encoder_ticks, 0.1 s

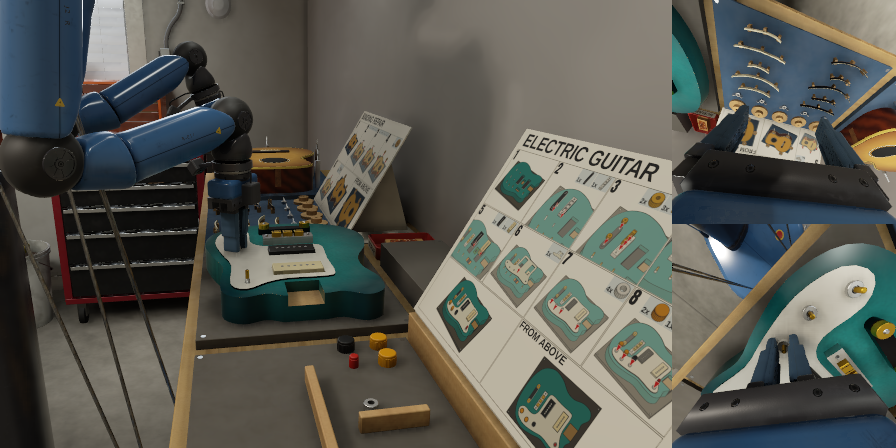R joints -32 -15 117 0 -102 72, 298 -77 941, 0 0 -100, 64 77 0, 17. L joints 21 -21 140 8 -98 -18, 352 286 1056, 37 0 -93, 0 100 0, 94. Torso joints 830. Base. Camera 151 -1036 1260, 32 90 -28, 94 -33 1
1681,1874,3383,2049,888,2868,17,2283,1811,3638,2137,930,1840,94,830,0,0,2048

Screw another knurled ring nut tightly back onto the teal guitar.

1680,1873,3381,2049,891,3204,8,2283,1812,3637,2137,929,1840,94,830,0,0,2048
